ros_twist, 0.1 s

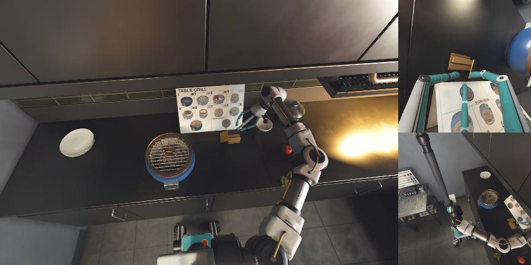R 668 -321 992, -6 53 -85, 29 82 49, 30, tips 0 -22 200, 19 11 199, -19 11 200. Base. Head -6 56. Camera 87 -17 1855, 55 -5 -83, -10 -100 -1

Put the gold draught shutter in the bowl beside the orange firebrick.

twist: {linear: {x: 0.028, y: 0.079, z: -0.073}, angular: {x: 0.34, y: -0.39, z: 0.54}}
gripper: {position: 0.031}
thumb: {thumb_x: 0.000, thumb_y: 0.000, thumb_z: 0.000}
index: {index_x: 0.000, index_y: 0.000, index_z: 0.000}
middle: {middle_x: 0.000, middle_y: 0.000, middle_z: 0.000}
cmd_vel: {linear: {x: 0.000, y: 0.000}, angular: {z: 0.00}}
head: {pan: 0.00, tilt: 0.00}
